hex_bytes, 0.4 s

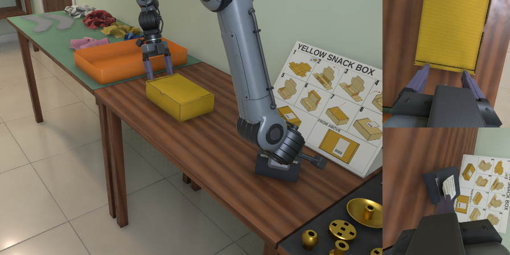R 256 555 801, 23 61 76, 19 -79 59, 0. L -101 587 1364, 21 93 -29, -80 0 -60, 80. Base. Camera 666, 2 52 85, 100 -4 0

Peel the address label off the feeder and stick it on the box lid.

80498B5A5800800800FFF800800800800800800253800800800
